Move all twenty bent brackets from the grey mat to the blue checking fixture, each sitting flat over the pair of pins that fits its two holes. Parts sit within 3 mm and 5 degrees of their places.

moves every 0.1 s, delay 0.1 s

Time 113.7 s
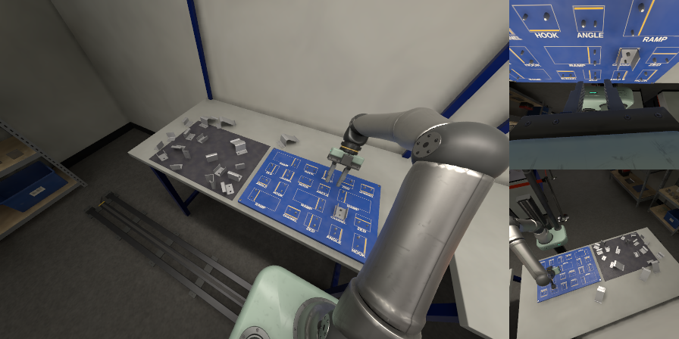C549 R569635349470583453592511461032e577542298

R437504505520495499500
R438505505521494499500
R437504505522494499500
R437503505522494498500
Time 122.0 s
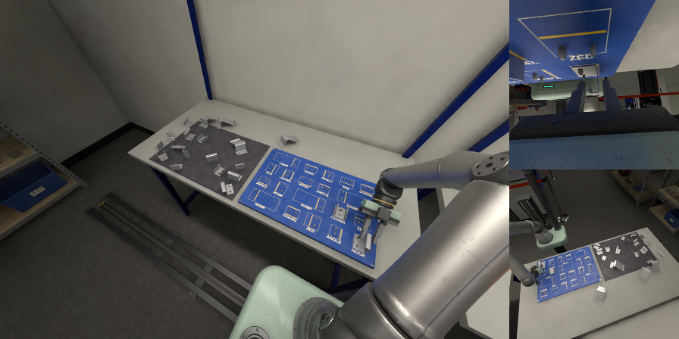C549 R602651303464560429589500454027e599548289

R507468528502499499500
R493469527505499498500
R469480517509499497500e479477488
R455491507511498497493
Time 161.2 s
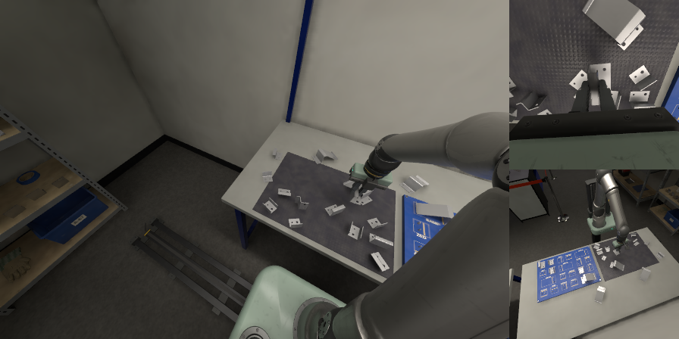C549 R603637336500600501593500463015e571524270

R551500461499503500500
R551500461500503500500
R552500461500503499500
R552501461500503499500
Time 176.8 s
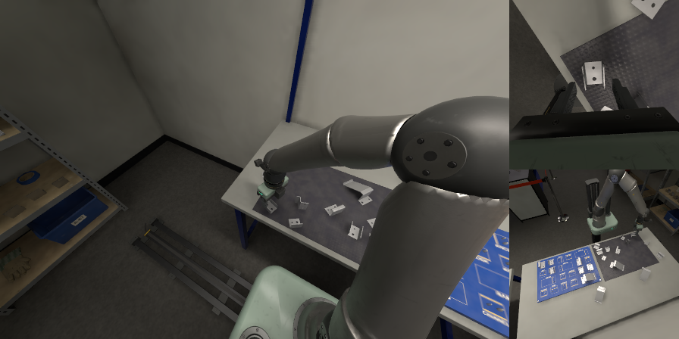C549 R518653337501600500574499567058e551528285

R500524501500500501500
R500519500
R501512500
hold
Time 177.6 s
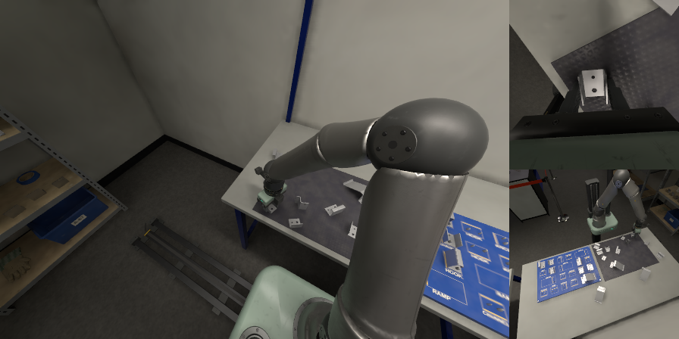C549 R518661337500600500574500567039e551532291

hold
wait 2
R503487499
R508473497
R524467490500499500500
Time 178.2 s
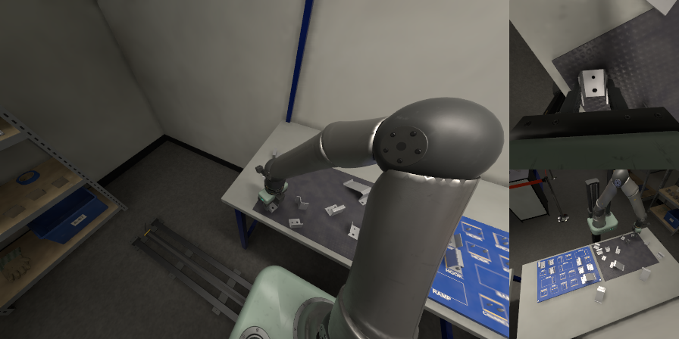C549 R520655337500600501574500567039e552529286

R541469485499498500500
R552475482499497500500
R557483481500497500500
R559489481500497500500
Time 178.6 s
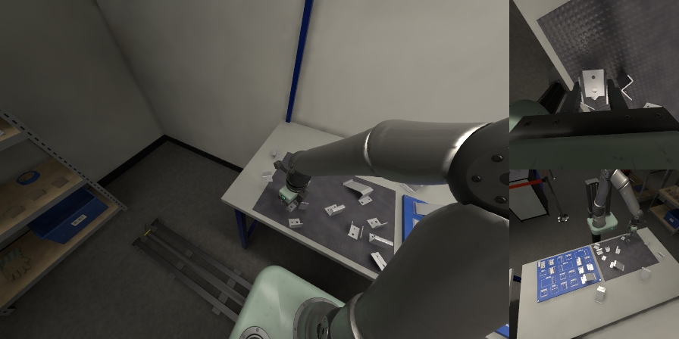C549 R538645331499600500572500569039e557523272

R560493482500497499500
R560495482500496499500
R561497481499496499500
R561499480499496500500
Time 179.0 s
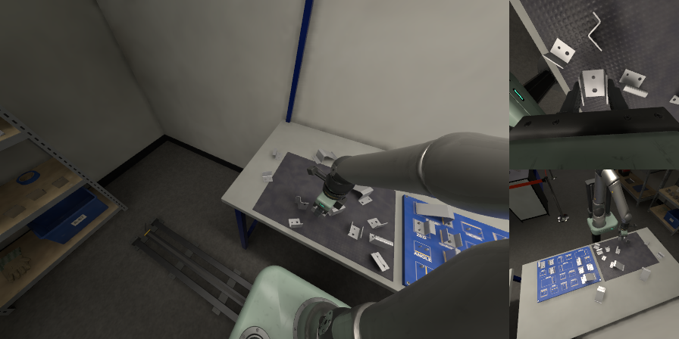C549 R569642322500600500568500573039e560519258

R560500480500496500500
R559499478500496499500
R559499475500496499500
R558500473500496499500
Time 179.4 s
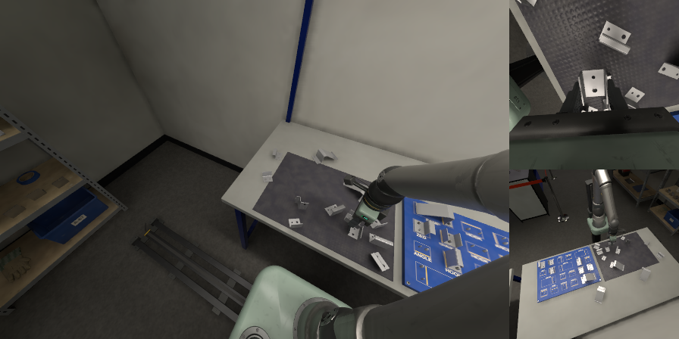C549 R596641312499600500563500578039e565519255

R556501471500496499500
R555500468500496499500e520504492
R554500466499496500500
R552500464500496500500
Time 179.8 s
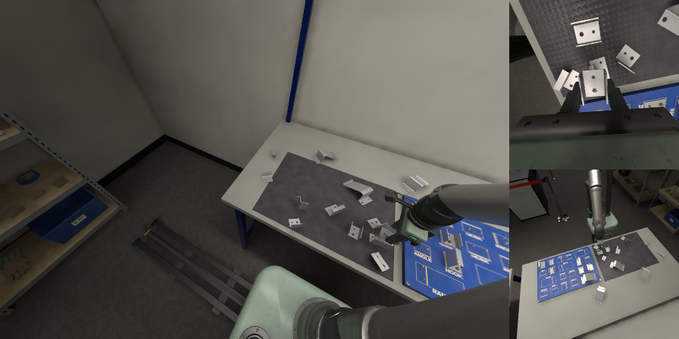C549 R621642298499600500558500581039e574521252

R551500463500496499500
R550500461500496499500
R550501461499496500500
R550502461499497499500
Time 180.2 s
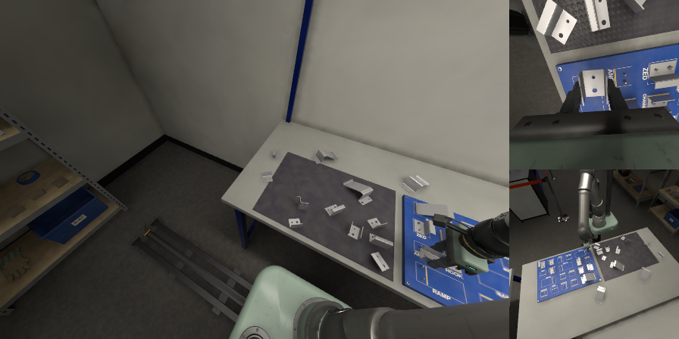C549 R644642282499600500553500585039e584524248

R550503461500497499500
R550505462500497500500
R551507463500497500500
R547510468500498499500
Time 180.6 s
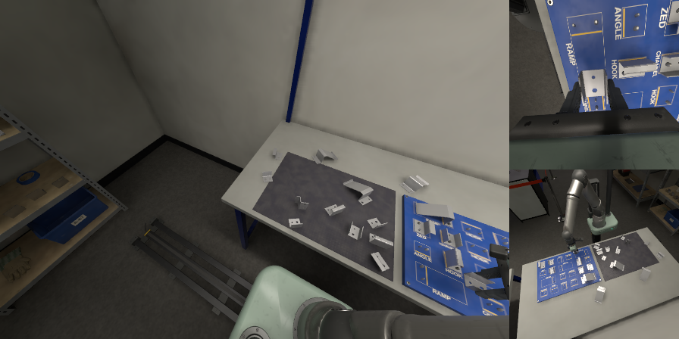C549 R667644265499600500549501587039e598531242

R539514474500498499500
R526517484
R513517492
R504511498
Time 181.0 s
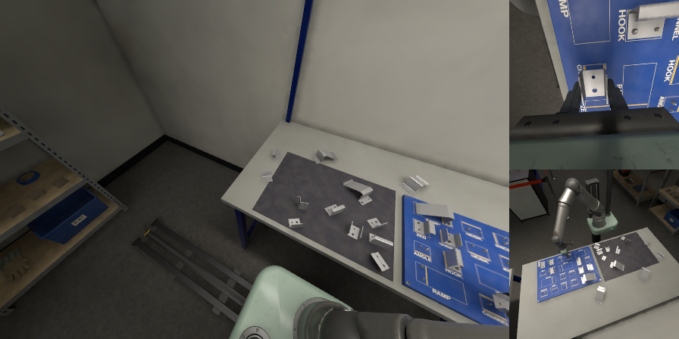C549 R679651257499600500547500588039e609538239

hold
hold
hold
R500505502
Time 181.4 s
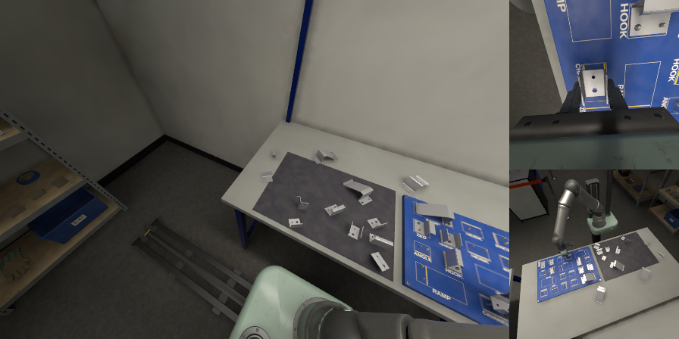C549 R679652257500600500547500588039e609538239

R500510502
R500511501
R500509500
R500508500
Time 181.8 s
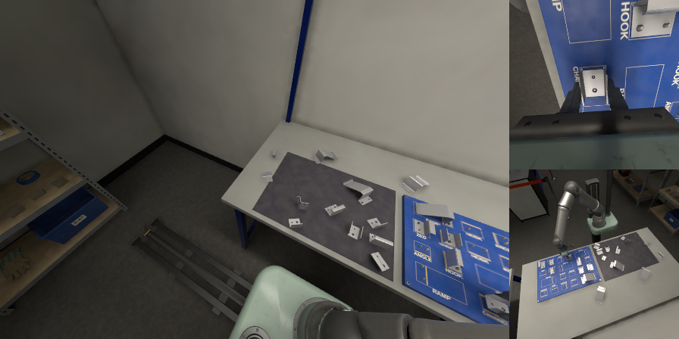C549 R679656257500600500547500588039e612540240

R500506500
R500503500
hold
hold
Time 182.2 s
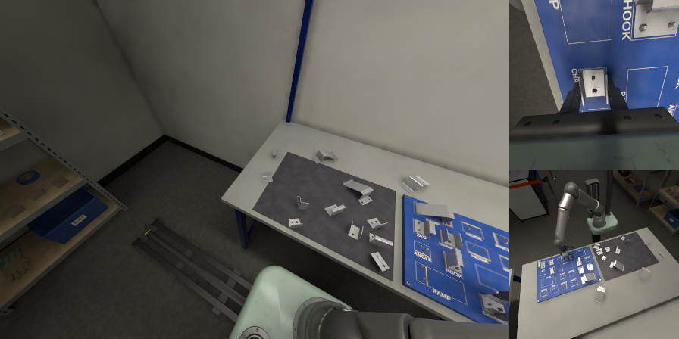C549 R679658257500600500547500588039e612541240

R500500500500500500512
hold
hold
hold
R500498500
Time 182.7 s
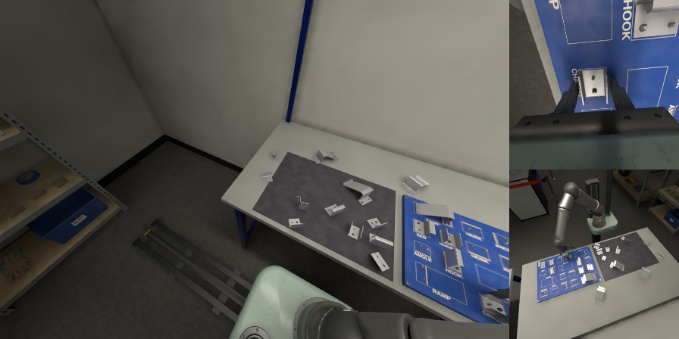C549 R679658257500600500547500588051e612541240

R499487501
R496474503499501500500
R482468513497504500500
R467470524495507500500
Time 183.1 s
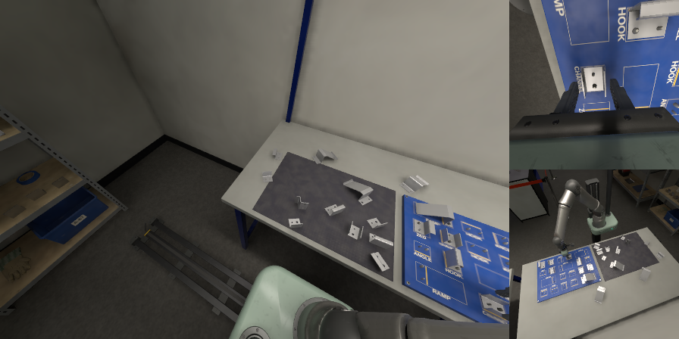C549 R676649260500600498550502587051e606535242

R458477532493509500500
R453485535493511500484
R451491537492512500500
R451495536491512500500
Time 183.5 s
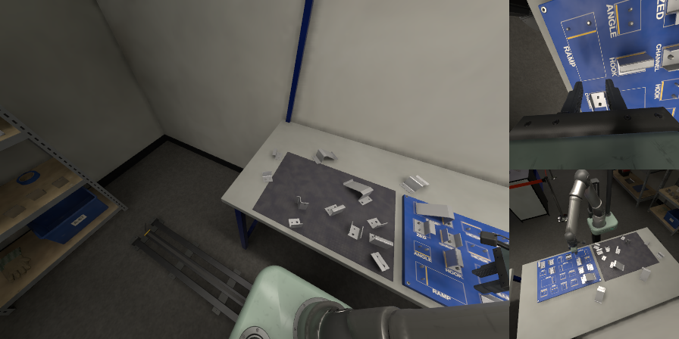C549 R658641273500599489561509579035e594528249

R451498536491512499500
R451499536491513499500
R450499536491514498500
R451501537490514498500
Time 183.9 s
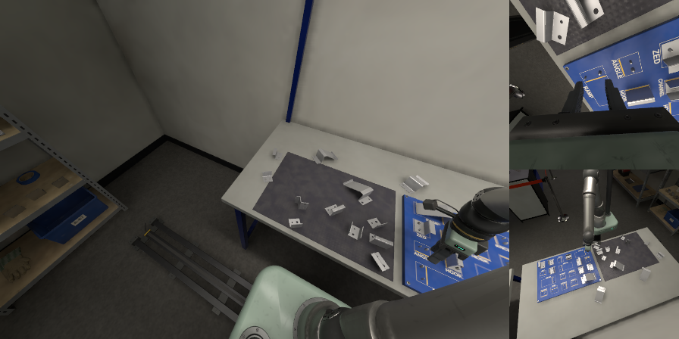C549 R633640290499596474577518561035e581525260

R451500537490514497500
R451500537490514496500
R450500536490514496500
R451500536490514496500
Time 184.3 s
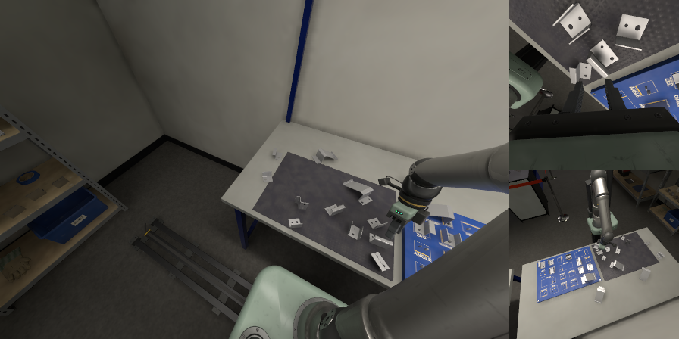C549 R610640307498591459590520540035e577527272

R451500536489513495500
R451500536489513494500e497514533
R450501537490512494500
R451501536491511494500
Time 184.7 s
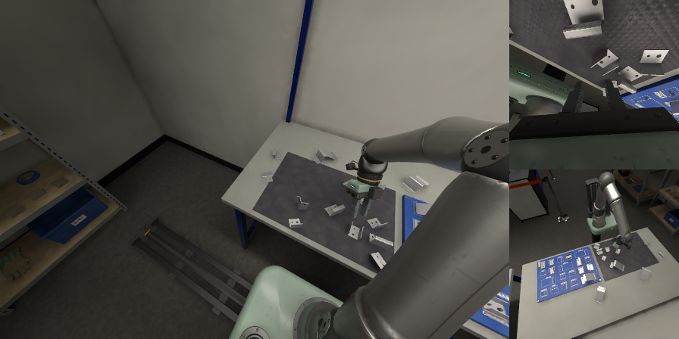C549 R590640320497585447596517521035e576531282

R450501537491511494500
R451501537491510494500
R451502537492509494500
R451503536493508494500
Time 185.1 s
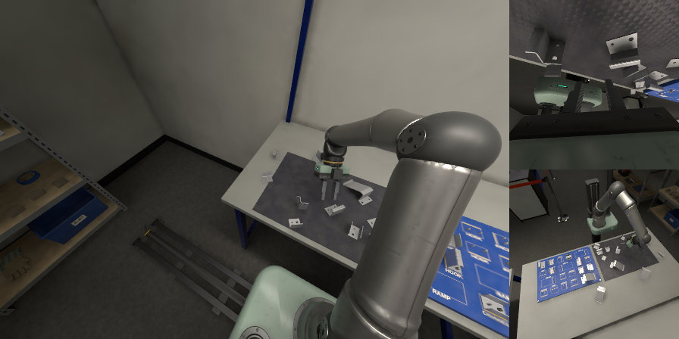C549 R565640339496576435600507502035e568543303

R456504533494507495500
R463506528495506496500
R474509519497504498500
R485511511499502499500
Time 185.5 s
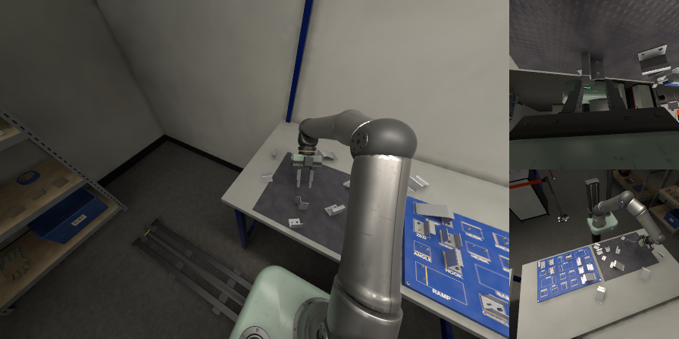C549 R548643351495571430600500493035e560554315

R495508505
R499503501500500500500
hold
hold
